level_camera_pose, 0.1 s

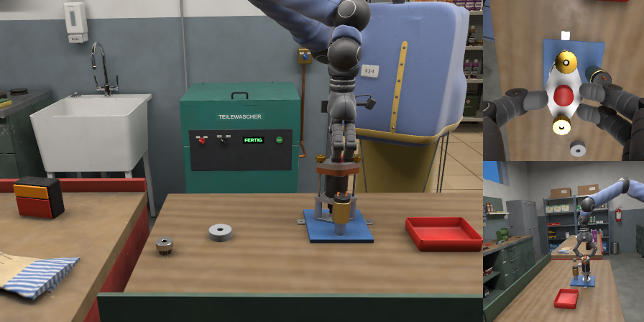R 244 387 1072, 0 100 0, -3 0 -100, 37, tips 0 -30 159, 15 29 160, -15 29 160. Base. Camera 578, -1 34 94, 100 2 0
R561597518500600500497500400037t500500500i500500500m500500500 B500500500

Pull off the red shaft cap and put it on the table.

R561599518500600500497500400036
